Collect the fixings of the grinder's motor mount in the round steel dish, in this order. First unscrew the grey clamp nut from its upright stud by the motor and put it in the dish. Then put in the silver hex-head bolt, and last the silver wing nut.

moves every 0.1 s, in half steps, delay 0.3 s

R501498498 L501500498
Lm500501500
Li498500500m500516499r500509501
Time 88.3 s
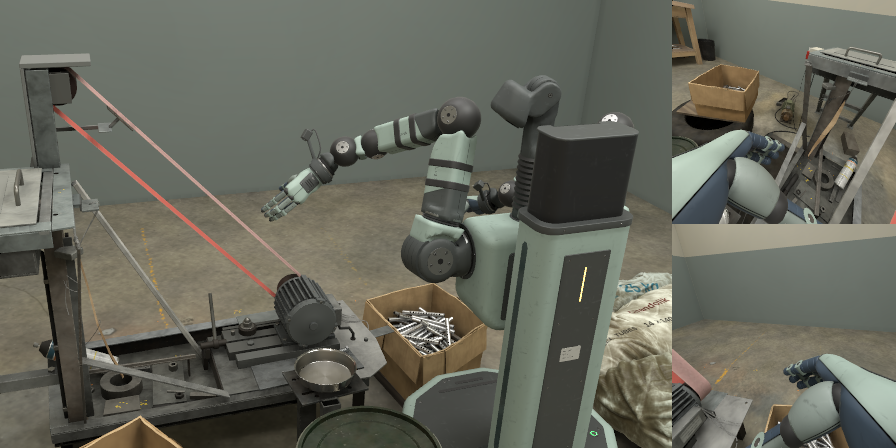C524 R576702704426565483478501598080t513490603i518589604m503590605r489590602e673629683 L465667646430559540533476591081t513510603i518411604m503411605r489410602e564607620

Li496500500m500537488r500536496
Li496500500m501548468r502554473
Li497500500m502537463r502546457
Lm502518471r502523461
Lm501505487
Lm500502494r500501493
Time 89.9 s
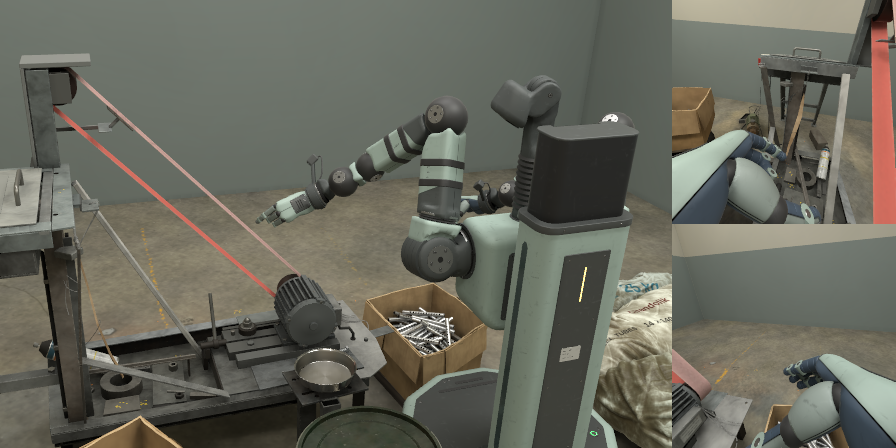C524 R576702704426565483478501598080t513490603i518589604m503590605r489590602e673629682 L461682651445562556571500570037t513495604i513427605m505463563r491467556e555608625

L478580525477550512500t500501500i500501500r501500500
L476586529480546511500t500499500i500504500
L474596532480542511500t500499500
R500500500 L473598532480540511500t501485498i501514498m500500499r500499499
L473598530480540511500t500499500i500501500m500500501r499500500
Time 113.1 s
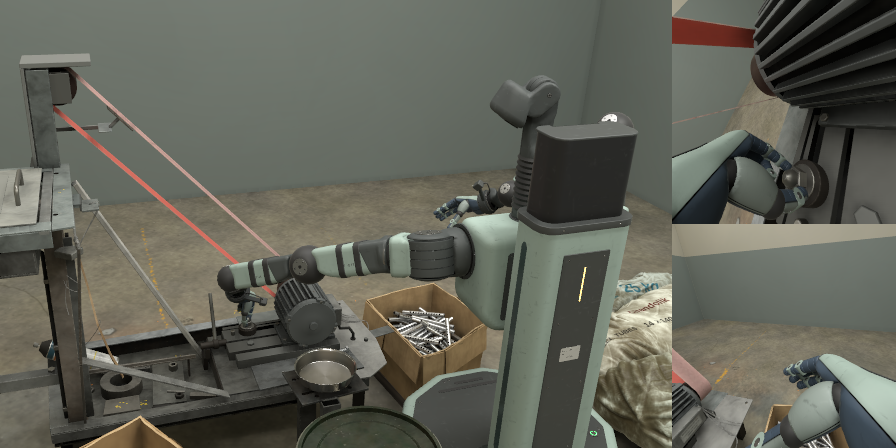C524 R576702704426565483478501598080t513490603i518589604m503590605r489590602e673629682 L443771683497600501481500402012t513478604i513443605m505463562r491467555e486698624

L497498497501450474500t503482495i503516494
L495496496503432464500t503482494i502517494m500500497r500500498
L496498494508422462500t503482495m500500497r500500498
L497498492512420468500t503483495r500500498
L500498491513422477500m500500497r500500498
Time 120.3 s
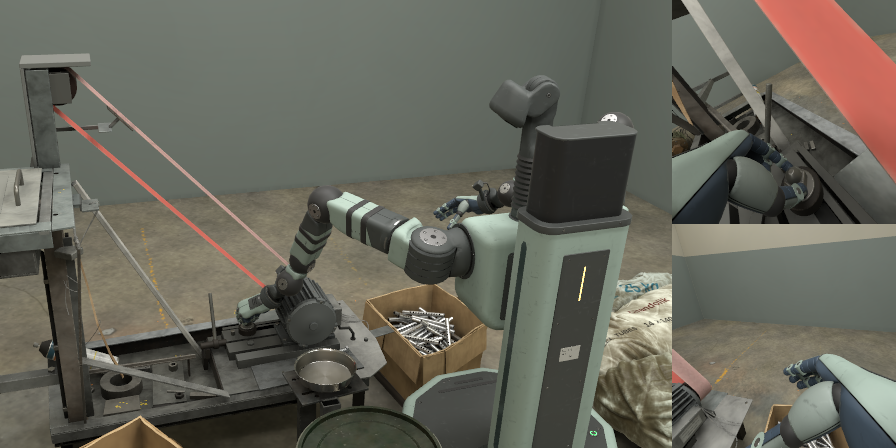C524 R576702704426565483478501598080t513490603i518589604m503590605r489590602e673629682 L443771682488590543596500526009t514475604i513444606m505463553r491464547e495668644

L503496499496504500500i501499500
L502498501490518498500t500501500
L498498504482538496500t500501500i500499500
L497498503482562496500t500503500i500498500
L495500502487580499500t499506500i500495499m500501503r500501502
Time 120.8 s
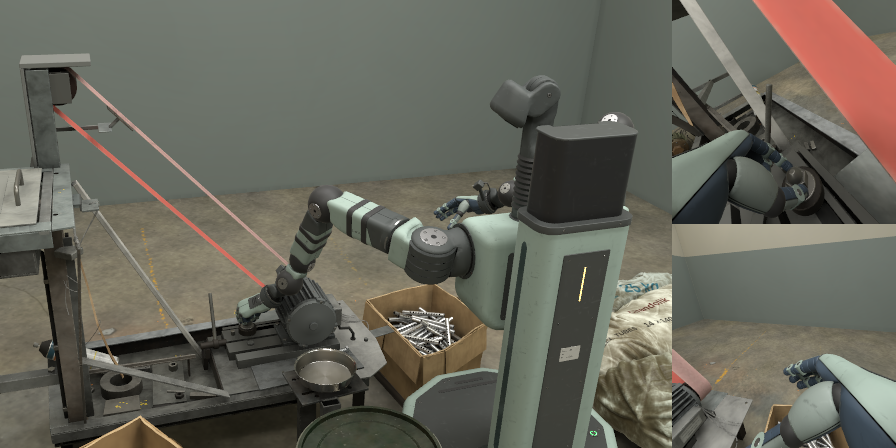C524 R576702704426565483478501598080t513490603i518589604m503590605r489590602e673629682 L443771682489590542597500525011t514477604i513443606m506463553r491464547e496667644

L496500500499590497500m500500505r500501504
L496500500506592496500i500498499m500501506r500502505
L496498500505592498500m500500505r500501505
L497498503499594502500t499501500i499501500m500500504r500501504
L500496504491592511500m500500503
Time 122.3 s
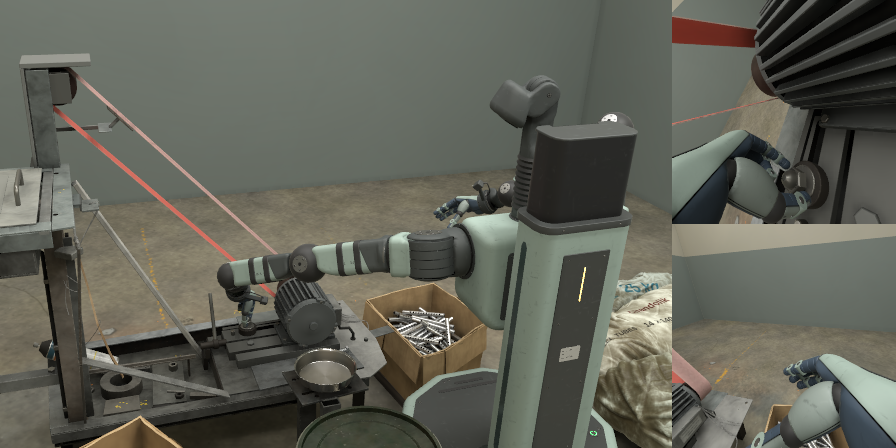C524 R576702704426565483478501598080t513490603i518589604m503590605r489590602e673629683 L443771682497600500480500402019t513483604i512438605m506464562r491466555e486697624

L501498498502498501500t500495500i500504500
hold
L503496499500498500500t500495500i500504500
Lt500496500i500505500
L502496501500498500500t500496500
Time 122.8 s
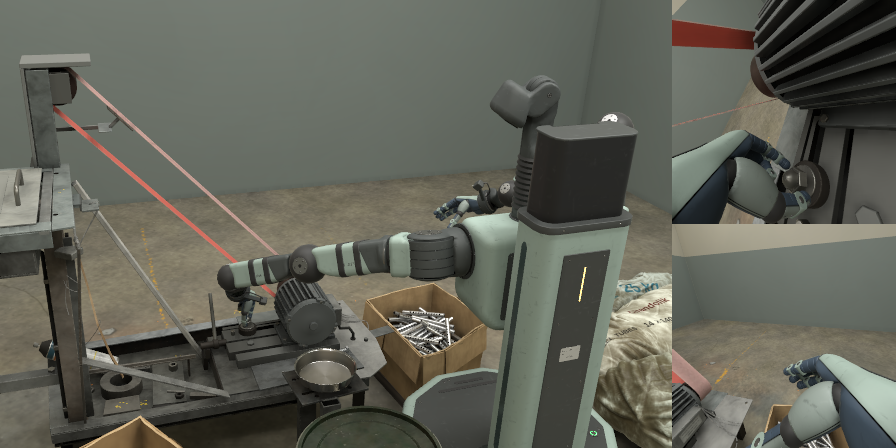C524 R576702704426565483478501598080t513490603i518589604m503590605r489590602e673629683 L443771683497600501480500402018t513482604i512439605m506464562r491466555e486697624

Lt500501500i500505500
L503498499501496498500t500494499i501505499
L503498499500488496500t501487496i502512496m500500498r500500498
L501498498499476488500t502480493i503516494m500500497e500474515
L498496499499458478500t502482494r500500497
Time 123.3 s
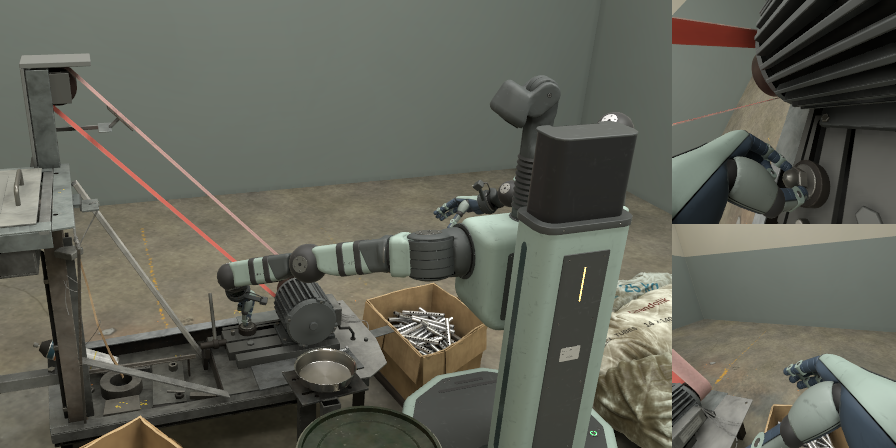C524 R576702704426565483478501598080t513490603i518589604m503590605r489590602e673629683 L443771683497600501482500402012t513478605i512444606m506464562r491466555e486697624

L497496497502442470500t503481494i503517494m500500497
L497498497506436468500t503482494m500500497r500500498
L498498495508434468500r500500498
L499498493510434474500
L501498494511436481500m500500497r500500498
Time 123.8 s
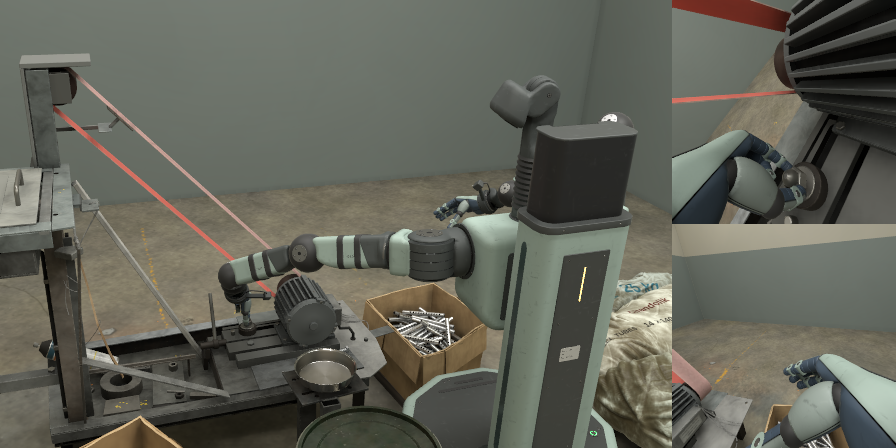C524 R576702704426565483478501598080t513490603i518589604m503590605r489590602e673629683 L443771683512599502510501401009t512476604i513445605m506464559r491466552e485690627

L502498495508446488500
L502498495505458494500t504483495r500499498
L502498495503476497500e508482512
L502498496500490500500t505483495m500499499r500499498
hold
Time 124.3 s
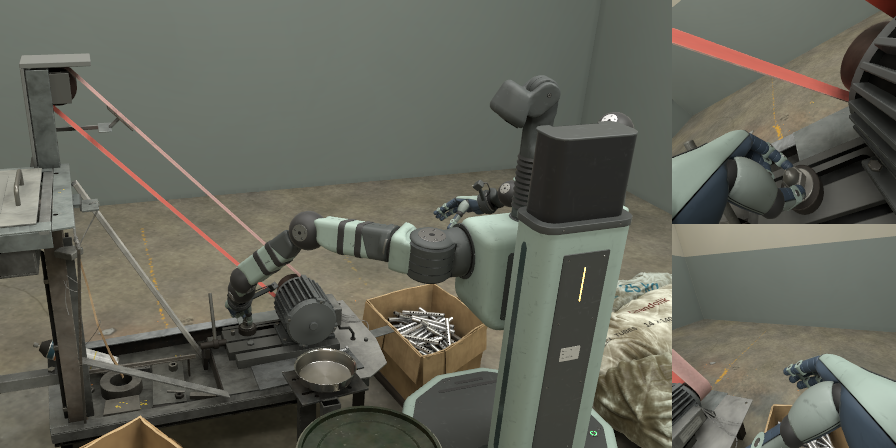C524 R576702704426565483478501598080t513490603i518589604m503590605r489590602e673629682 L443771683527594522563500422008t512475604i514444605m506464555r491466550e485678630

hold
L503498499500502500500t503488496i501514496r500499499
Lt500496499i500505499r500499500
Lt499500500i500499500r500500501
L503498499500506500500t500501500r500501501
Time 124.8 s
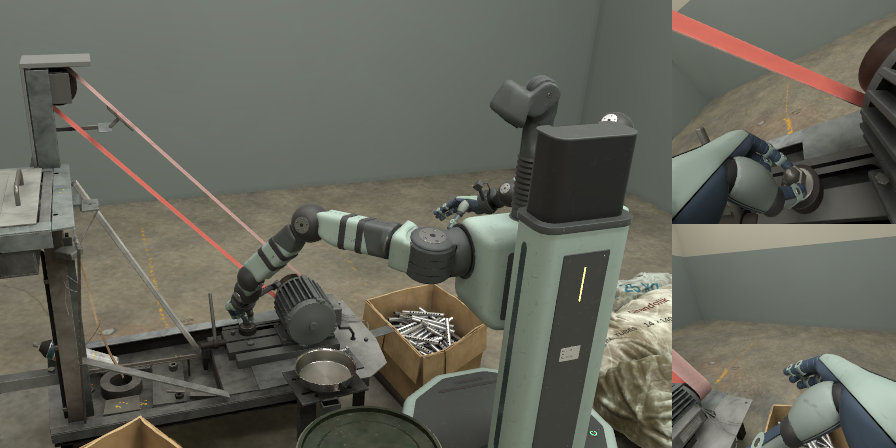C524 R576702704426565483478501598080t513490603i518589604m503590605r489590602e673629683 L443771682525593526572500430009t513474604i514444605m506463553r491465548e486675632

L502498501499520502500t500501500
L501498503496536505500t500501500i501500500
L502496505492558514500t500503500i501498500
L504494506487576525500t500504500i501496500
L505494504486586535500t500504500i500497500
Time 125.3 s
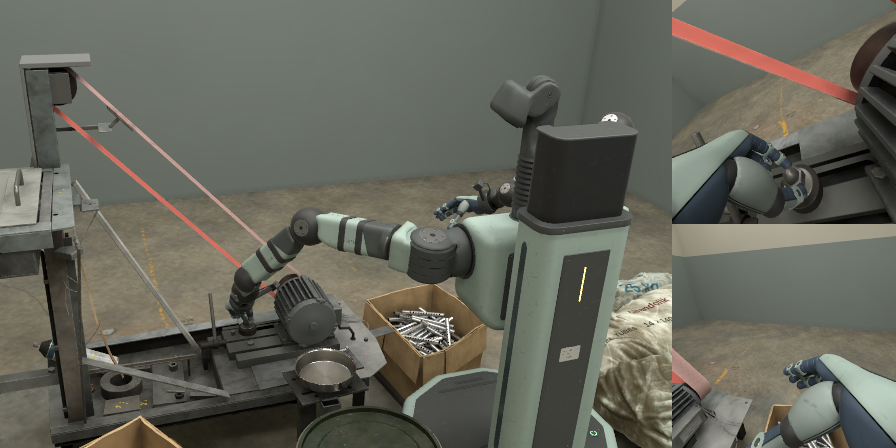C524 R576702704426565483478501598080t513490603i518589604m503590605r489590602e673629683 L443771682527594523564500423011t513476604i514441606m506463553r491465548e486676631

L507496503490586542500t500503500i499499500m500501501r500500501
L508498501497574536500t500503500i499501500m500501504r500501504
L506496501501556527500i499501500m500500505r500501505
L502494496502530516500t500502500m500500505
Li499500500m500500505r500500503
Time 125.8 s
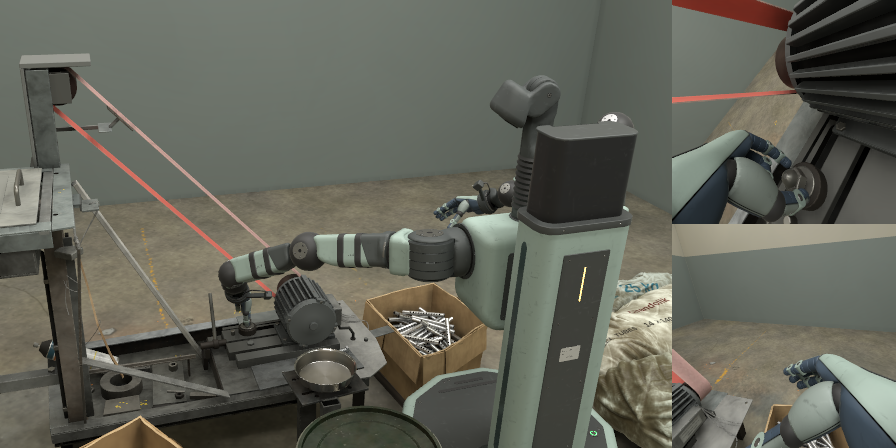C524 R576702704426565483478501598080t513490603i518589604m503590605r489590602e673629683 L443771683506600500499500400017t513480604i514438606m506463554r491466549e486691628

L504496502502502501500r500500502
Lm500500503
Lr500500501
Lt500498500i500502500
Lt500495500i500506500
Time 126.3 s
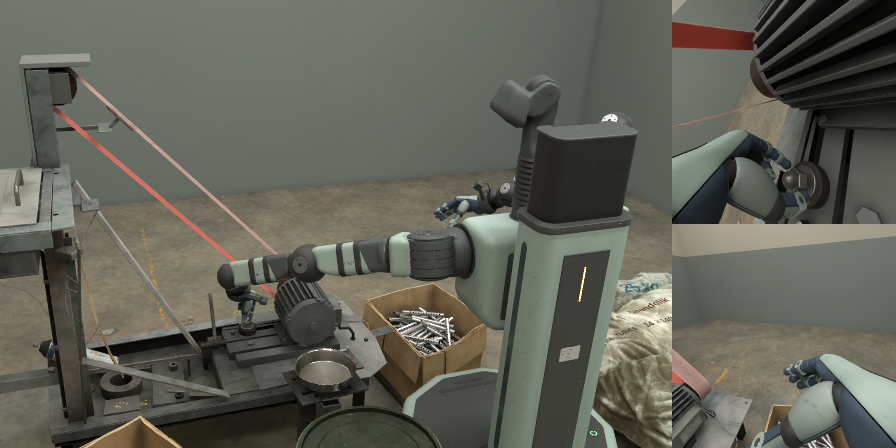C524 R576702704426565483478501598080t513490603i518589604m503590605r489590602e673629683 L443771683497600501479500402019t512482604i513439606m506464561r491467554e486697624

L501498498500498500500
Lt500496500i500506500
L503498499500498500500t500496500i500506500
Lt500499500i500503499
L503496499500498500500t501493498i501509497m500500499
Lt501486496i502515495m500500497r500500498
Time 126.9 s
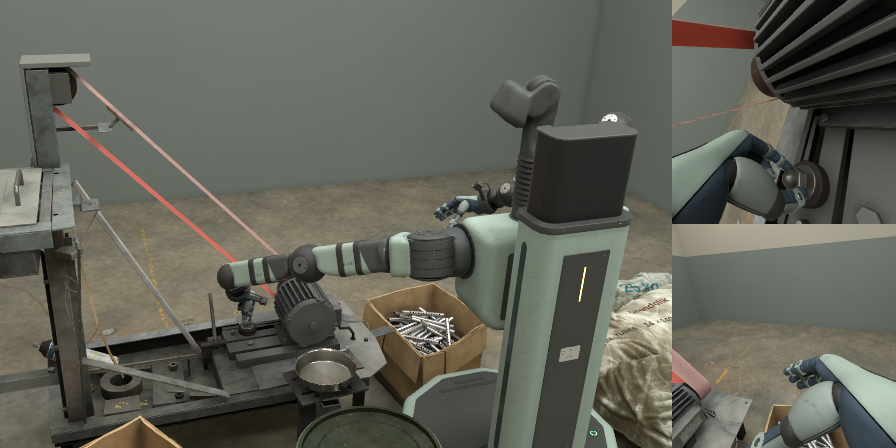C524 R576702704426565483478501598080t513490603i518589604m503590605r489590602e673629683 L443771683497600501480500402012t513478604i513444606m506464562r491466555e486697624

L500498500501496498500t502482494i503519493
L500496500499486493500m500500497r501500497
L498496499499470487500t502482494m500500497
L497496497500448476500r500500498
L496498494503432464500m500500497r500500498
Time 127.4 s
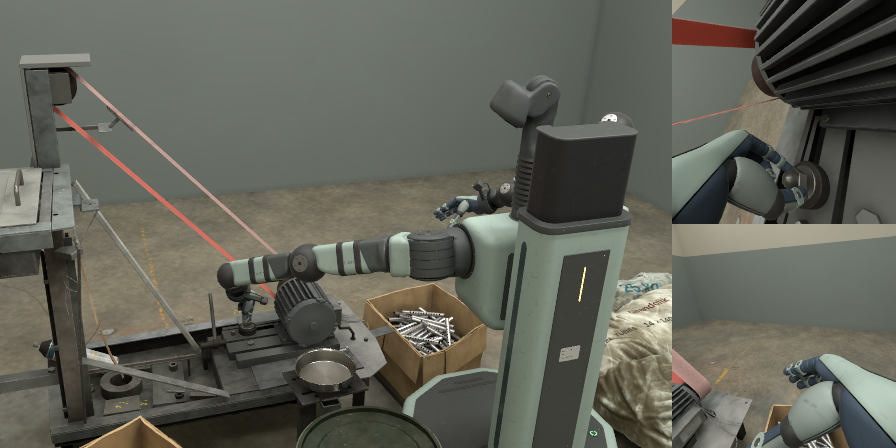C524 R576702704426565483478501598080t513490603i518589604m503590605r489590602e673629683 L443771683498600501482500402010t512477604i513446605m506463560r491466554e486697624

L496498494508424462500r500500498e499444513
L497498492513420466500
L501498492513422477500t502483495i503519494m500500498r500500498
L501498492511422485500
L503496493505422494500
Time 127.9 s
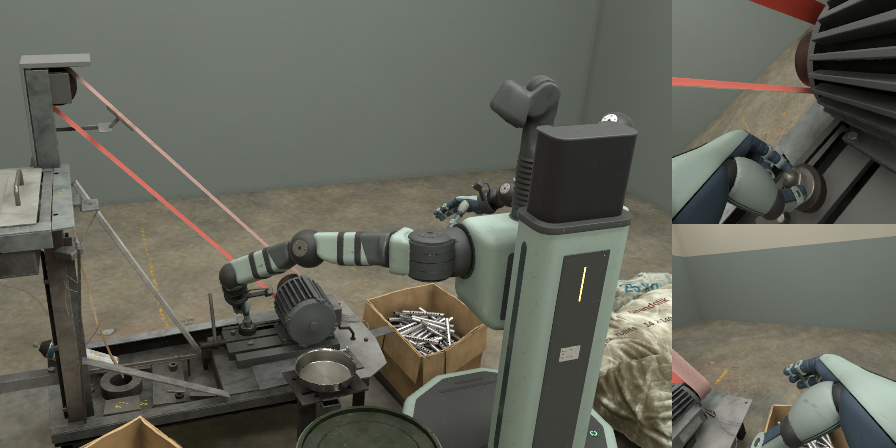C524 R576702704426565483478501598080t513490603i518589604m503590605r489590602e673629682 L443771683521597507530500405009t513476604i513445605m506463556r492466550e485687628

L505496494500424500500t502484495i503520493m500499498r500499499
L507494494496434505500
L506492496494450504500
L505488498495472502500
L504484500498490499500t500485495r500499499
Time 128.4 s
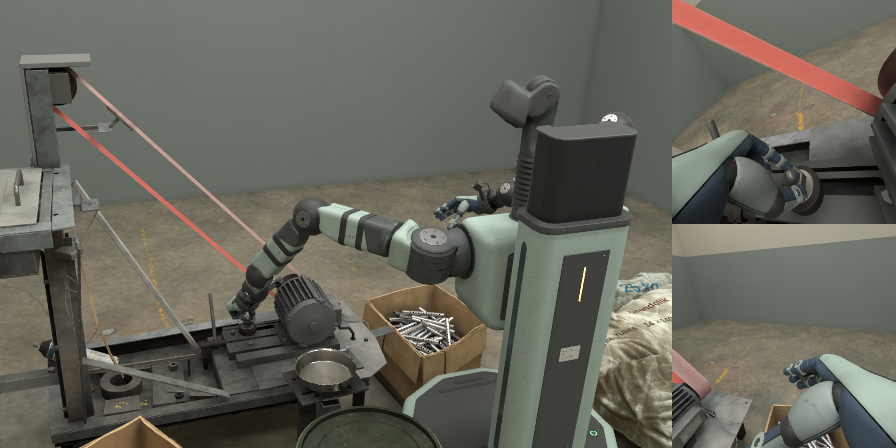C524 R576702704426565483478501598080t513490603i518589604m503590605r489590602e673629682 L443771683519593531585500448009t513475604i512445606m506463554r492466548e488669634

L504486500500498500500
hold
hold
hold
hold
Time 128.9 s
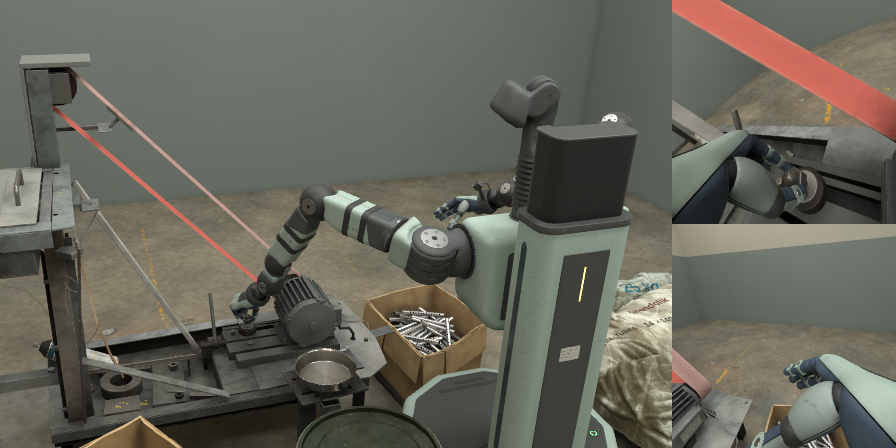C524 R576702704426565483478501598080t513490603i518589604m503590605r489590602e673629682 L443768682510594532595500470009t513476604i512445606m506462553r492465547e491663637

hold
L499498502
hold
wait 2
R501496498 L501494498
R501486498e499488502 L501486498e501490503
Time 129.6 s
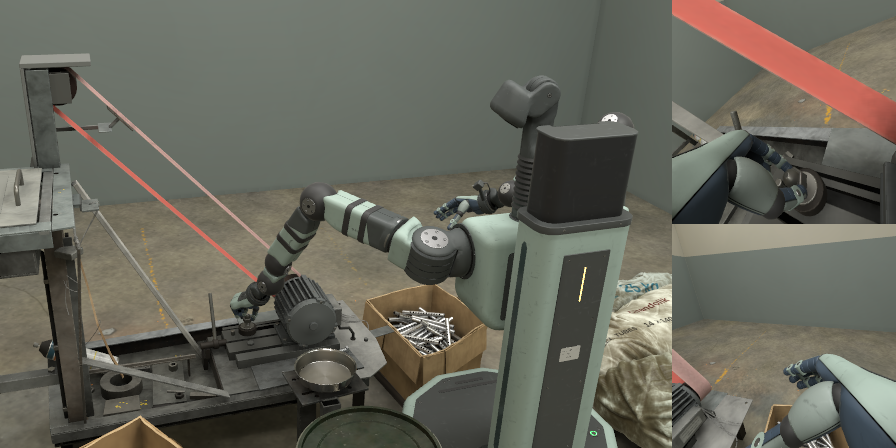C524 R576702704426565483478501598080t513490603i518589604m503590605r489590602e673629682 L443768683510594532595500470010t513476604i512445606m506462553r492465547e491663637

R501474498e498476504 L501472498e501476503
R503460499e499464502 L502458501e501464503
R503452499e501456498 L502448501e502454501
R503444499e501452494 L502442501e501448498
R501450498e499454497 L501448498e500454500
R500456500e497458501 L501456498e499460502
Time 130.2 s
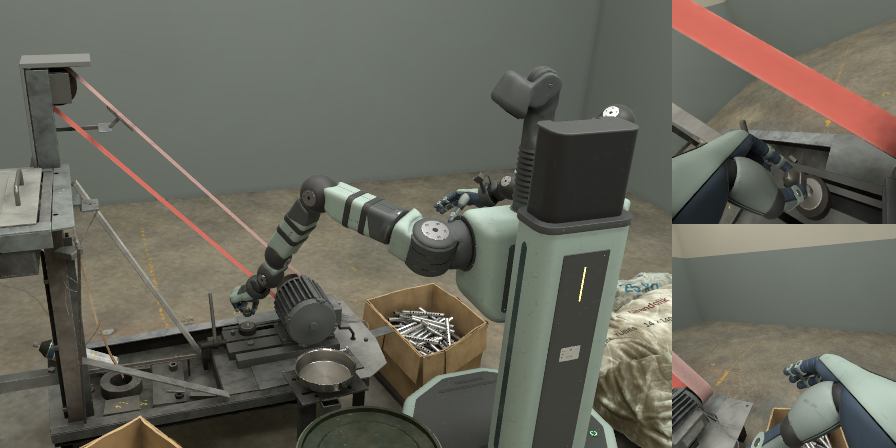C524 R576695704426565483478501598080t513490603i518589604m503590605r489590602e673624682 L443762683510594532595500470010t513476604i512445606m506462553r492465547e491658637

R502458501e498460504 L501458498e501462503
R503458499e499460502 L500456500e499460502
R503458499e499460502 L500456500e500460500
R501458498e499460502 L501456498t499484495r500499500e500460500
R501458498e498462504 L503458499e501462503
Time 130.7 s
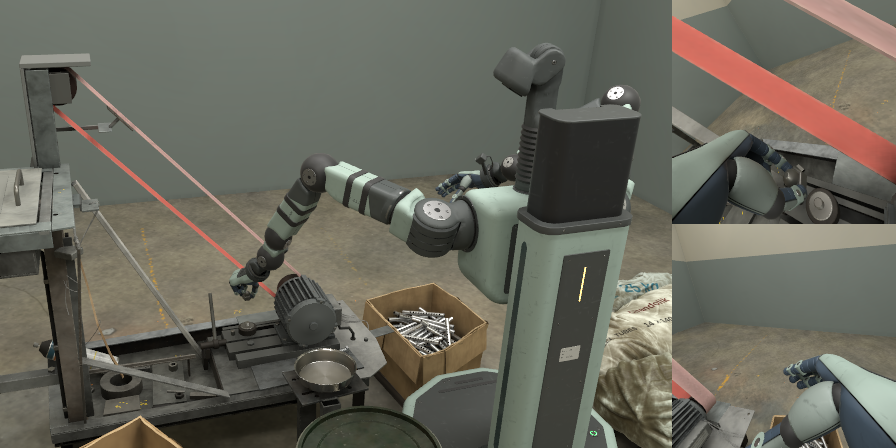C524 R576683704426565483478501598080t513490603i518589604m503590605r489590602e673612681 L443749682510594532595500470010t513476604i512445606m506462553r492465547e491646637

R501458498e498460504 L503456499e501462503
R503456499e499458502 L502454501e501460503
R503458499e499460502 L500456500e499460502
R503460499e498462504 L501460498e499464502
R501470498e496466509 L501468498e498472504
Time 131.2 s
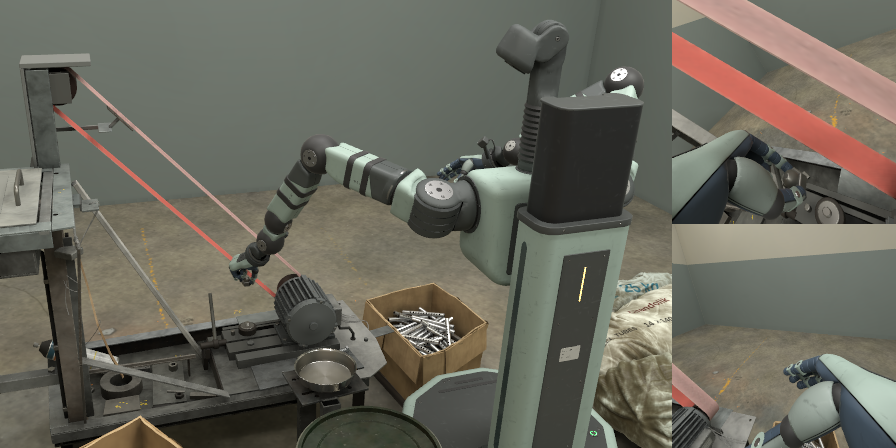C524 R576672704426565483478501598080t513490603i518589604m503590605r489590602e673601681 L443738682510594532595500470010t511476604i512445606m506462553r492464547e491635637

R501482498e496480509 L501480498
hold
L503498499
hold
hold
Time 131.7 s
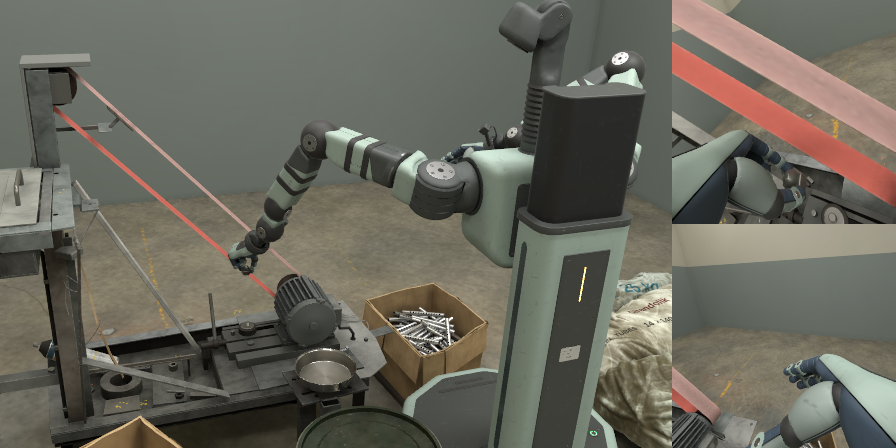C524 R576664704426565483478501598080t513490603i518589604m503590605r489590602e673592683 L443731682510594532595500470010t511476604i512446606m506462553r492464547e491626637

hold
L521504477500492500500t502483495
L542514451500484500500
R503498499 L557522432500480500500
L566526422500476500500
L570528418500474500500
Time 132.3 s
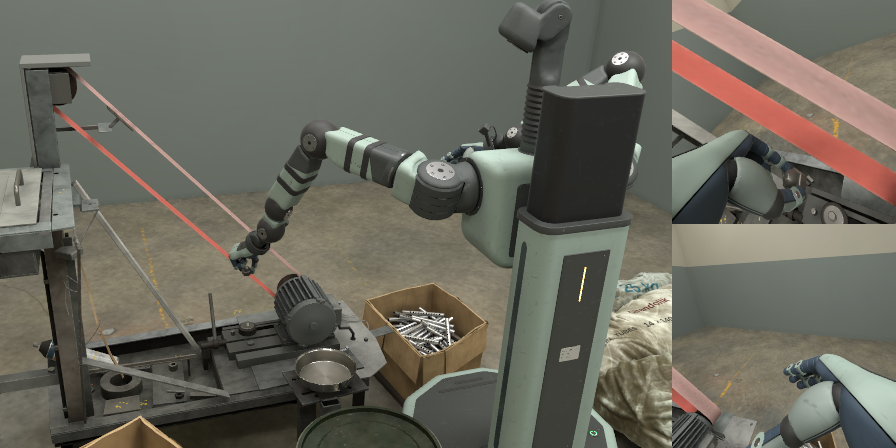C524 R575664704426565483478501598080t513490603i518589604m503590605r489590602e673592683 L445732681510594532596500472010t511476604i512446606m506462553r492464547e491625637

L572528418500474500500
L573528417500474500500
L571528416500474500500
L570530418500474500500
L570530418499474502500
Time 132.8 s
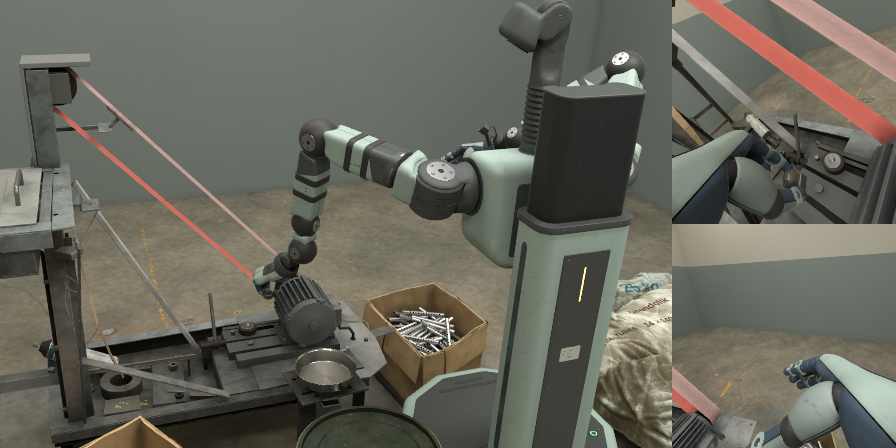C524 R576664704426565483478501598080t513490603i518589604m503590605r489590602e673592683 L461739661503594533600500493010t511476604i513446606m506462553r492464547e490625636

L570528418499474502500
L570528418500472500500
L567528420502474501500
L565526424501476503500e546620534
L558530434501478503500e570608554
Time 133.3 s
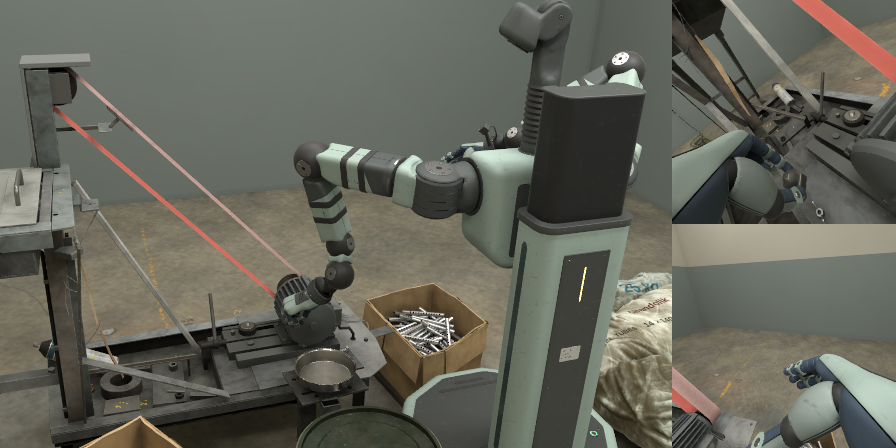C524 R576664704426565483478501598080t513490603i518589604m503590605r489590602e673592683 L479747639494594533599500517010t511476604i513446606m506462553r492464547e487639633

L547536449502480501500t503483495e577584552
L526538468e560552538
L508532486e541526525
L502520496499498502500e520510514
Le506502505
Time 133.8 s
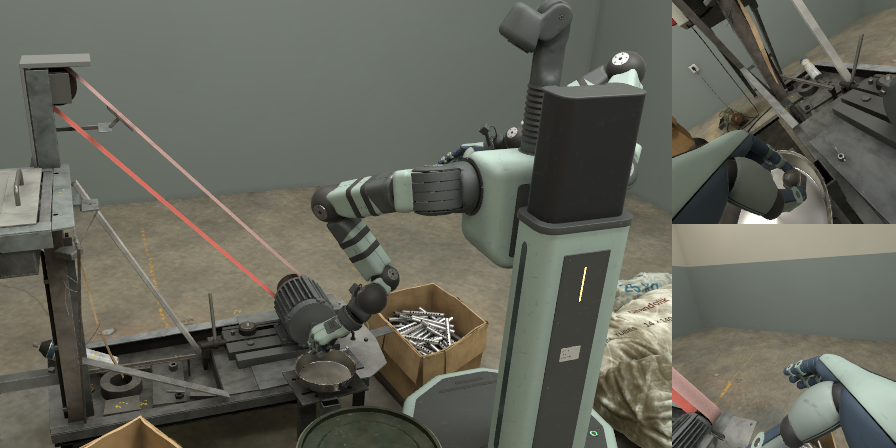C524 R576664704426565483478501598080t513490603i518589604m503590605r489590602e673592682 L496757620488594531592499539010t512477604i513446606m506462553r492464547e502669642

hold
hold
Lt501490498i502511497e502496505
Lt500499500i500501500e508498510
L500498500500498500500t500501500i500499500e511496514
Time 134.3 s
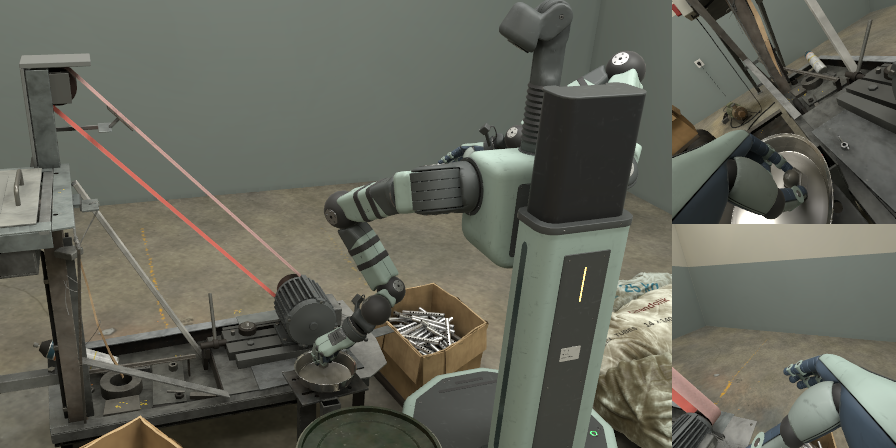C524 R576664704426565483478501598080t513490603i518589604m503590605r489590602e673592683 L496761619487594530592500540010t513477604i513446605m506462553r492464547e505671644

Le511496514
Lt500501500i500499500e512496512
L500494500e514496513
L502474501t500504500i500496500e520484524
L503454499502502501500t500506500i500493500m500501504r500501504e520478529
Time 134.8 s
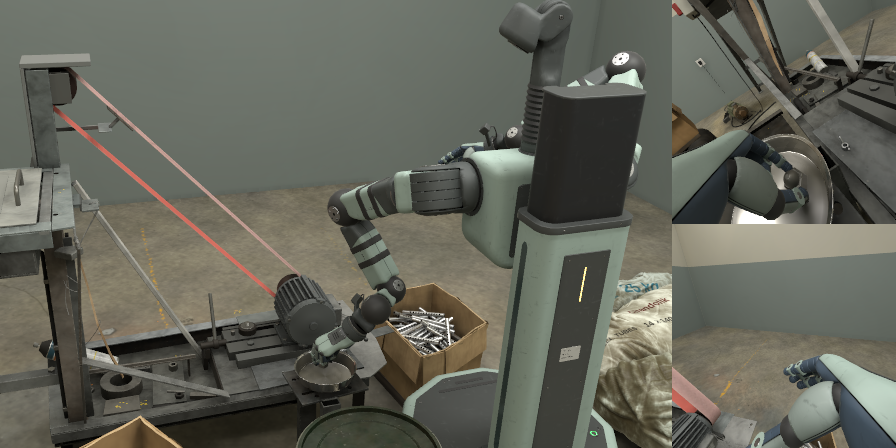C524 R576664704426565483478501598080t513490603i518589604m503590605r489590602e673592683 L496761619486594530591500540013t513479605i512444606m506462553r492464547e507670646

L500446500t500505500m500500505e525472533
L500452500m499500506r500501504e527474532
L500472500500500500500m499500505r500501504e517482521
L501490498m500500504r500501504e506492507
Li500501500m500501503e502498501
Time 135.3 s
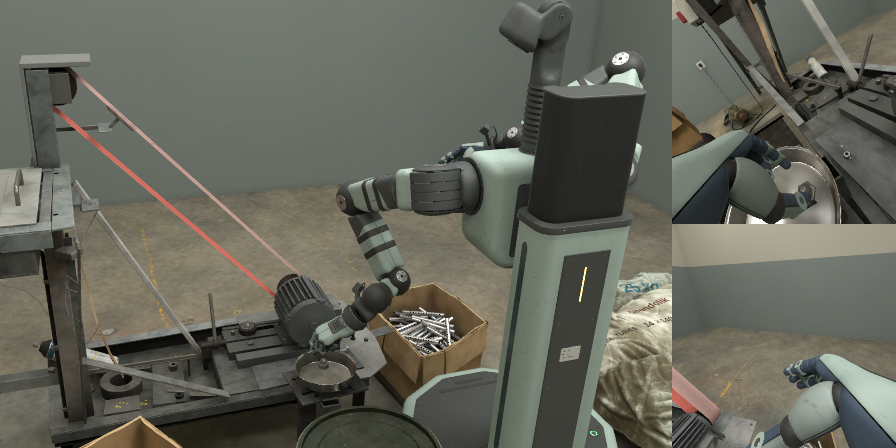C524 R576664704426565483478501598080t513490603i518589604m503590605r489590602e673592683 L496752619487594531592500540021t512484605i512438606m506463556r492465550e512666652

Lm500500502r500501502
L503500503i500500499
L507500527t500504500i500496500m500500501e522482519
L514502552502500501500t500507500i500492500e532466532
L519506574504500502500t500510500i500490500e528460530
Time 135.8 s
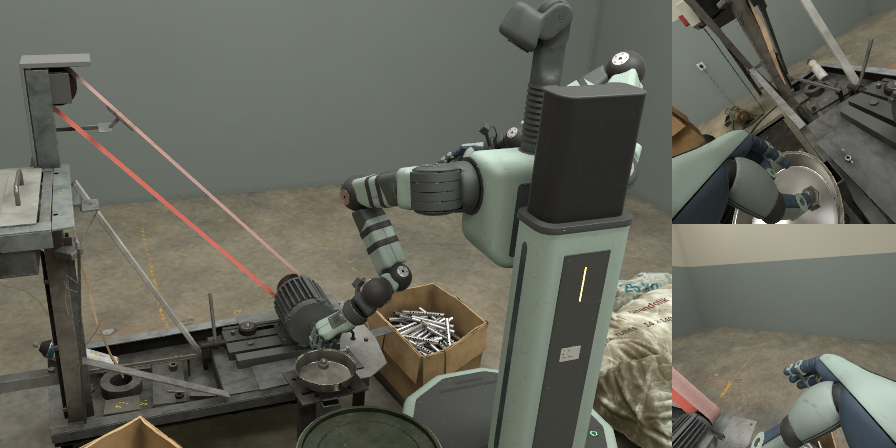C524 R576664704426565483478501598080t513490603i518589604m503590605r489590602e673592683 L496749619487594531592500540021t512484605i512437606m505463562r492466555e515664655

L522514587505498502500t500512500i500489500
L523532585509498504500t500512500i500489500
L521550580511498505500
L519560574509500504500
L517562574507500503500
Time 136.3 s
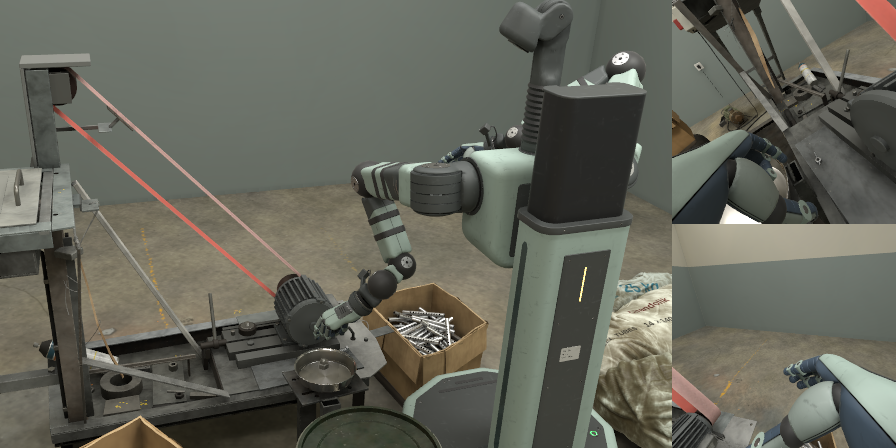C524 R576664704426565483478501598080t513490603i518589604m503590605r489590602e673592683 L501752636485593534592500540038t512495605i512425606m505464562r492466555e521657661

L515562573507500503500
L512562571505500502500
L512560560506500501500
L509558548
L504548526
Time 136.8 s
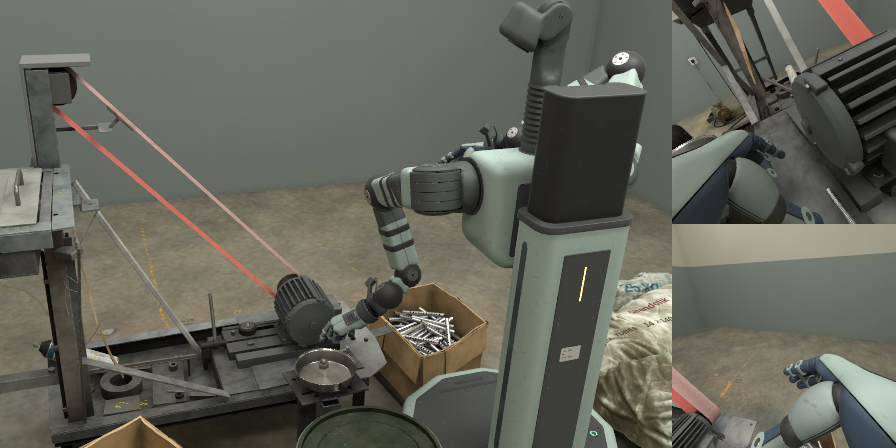C524 R576664704426565483478501598080t513490603i518589604m503590605r489590602e673592683 L505768656482590540591501541048t512502605i512420606m505464562r492466555e529665661

L500536509
L500520500
hold
hold
hold
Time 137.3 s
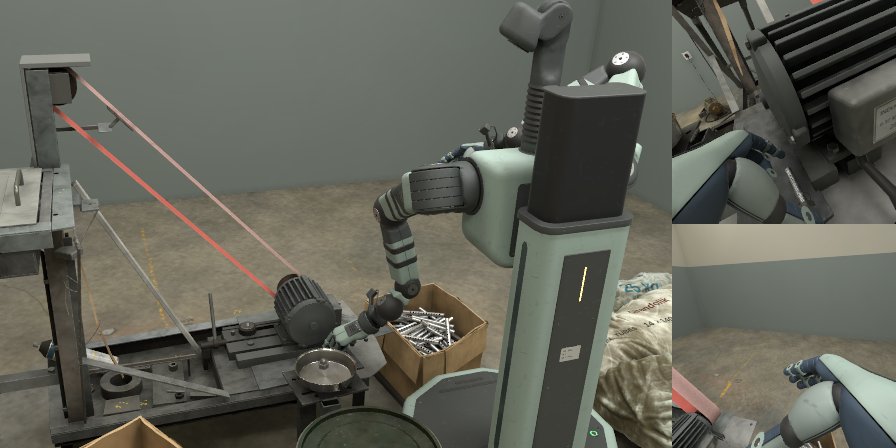C524 R576664704426565483478501598080t513490603i518589604m503590605r489590602e673592683 L507781665482589542591500541048t512502605i512420606m505464562r492466555e535676658

hold
hold
L499500497
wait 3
L504502500t500497500i500502500
L509506500t500496500i500503500
L507508499i500503500
L503508499t500496500i500503500
L501504498500498500500t500497500i500503500
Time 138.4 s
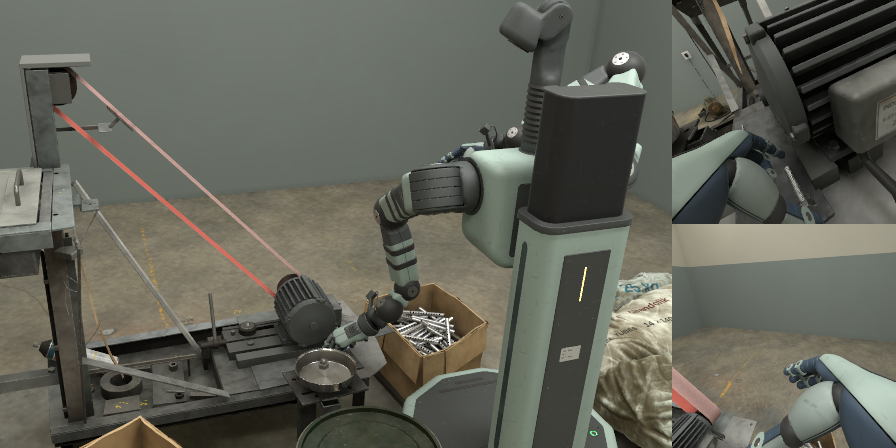C524 R576664704426565483478501598080t513490603i518589604m503590605r489590602e673592683 L507782665482589542591500541047t512502605i512420606m505464562r492466555e535677657

Lt500497500i500503500
Lt500497500i500503500
L498500499t500497500i500503500
Lt500497500i500503500
Lt500502500i500503500
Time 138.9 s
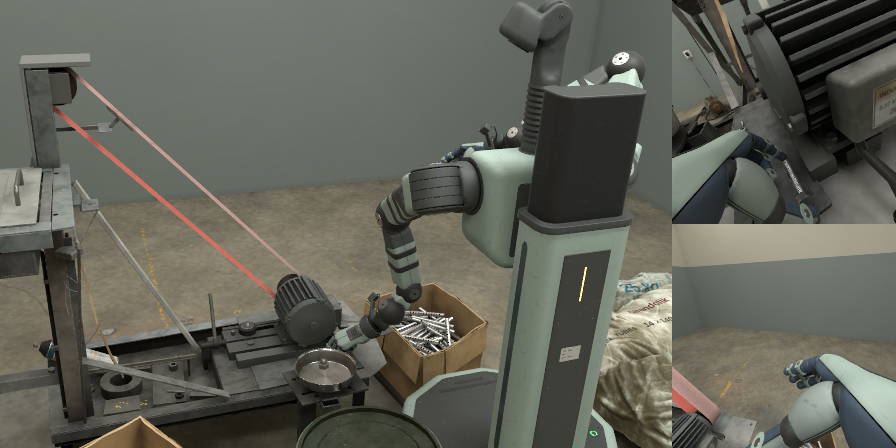C524 R576664704426565483478501598080t513490603i518589604m503590605r489590602e673592683 L508783665481589542591500541039t512496605i513425606m505464562r492466555e537678657

Lt500499500i500502500
Lt500494500i500506500m500500498r500500499
L501494498t501488500i501509500m500500497r500500497
L500476496i501509500
L493454490500498500500t501488499i501511499m500500497
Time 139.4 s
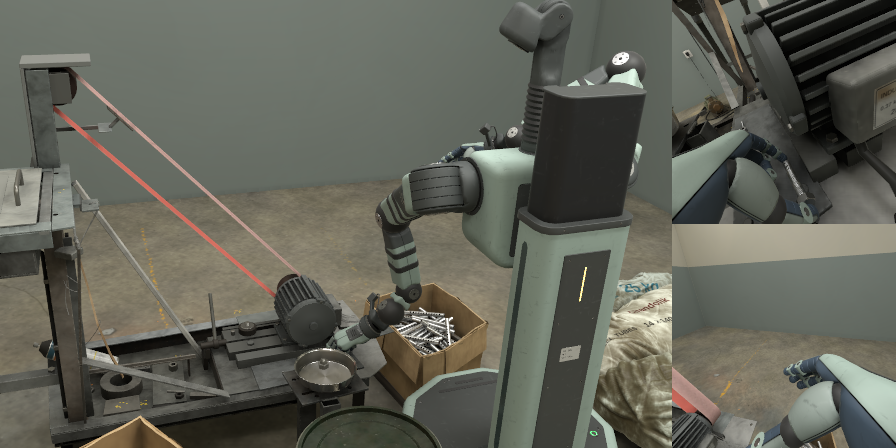C524 R576664704426565483478501598080t513490603i518589604m503590605r489590602e673592683 L507783665481589542591500541038t512496605i513427606m505464562r492466555e536679656

L483438470t500489499m500500497r500500498
L473430453500496500500r500500498
L467426441m500500497r500500498
L466426439498496499500
L471430434498496499500m500500498r500500498
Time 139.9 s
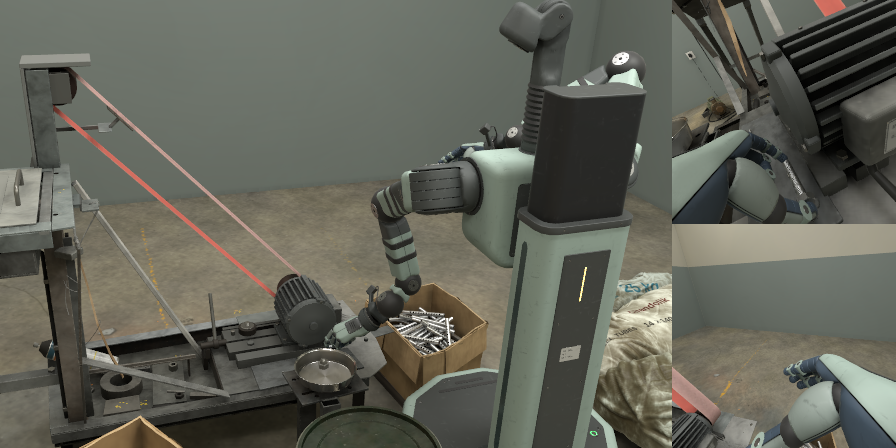C524 R576664704426565483478501598080t513490603i518589604m503590605r489590602e673592683 L506775662481589541591500542035t513493605i513428605m505463558r492466552e532672659

L476436428498494499500m500500498
L486446419496494498500
L501458415495492498500m500499498r500499498e494496499
L513474409493492497500e524516506
L520490406493492497500e532540501
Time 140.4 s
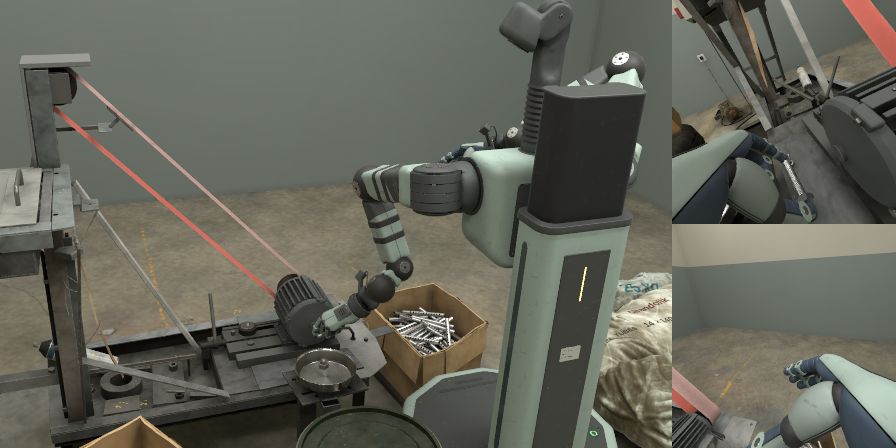C524 R576664704426565483478501598080t513490603i518589604m503590605r489590602e673592683 L497755643480590539589500547035t512493605i513428605m505463554r492466549e520658660

L515508404493492497500
L507522407493492497500t501489500r500499500
L501534426495492498500
L497542448496494498500
L497540472
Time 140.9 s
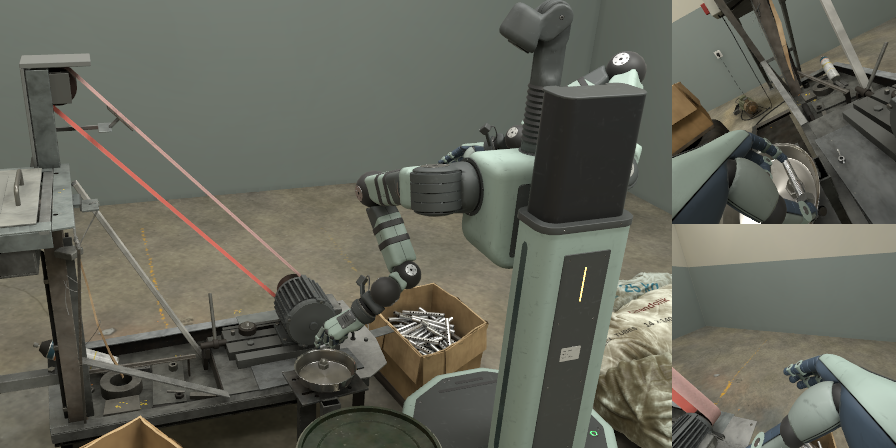C524 R576664704426565483478501598080t513490603i518589604m503590605r489590602e673592682 L500751621480592533585500552035t512493605i513429605m505462553r492465547e524665659

L498530490
L501516498
hold
L502500501
hold
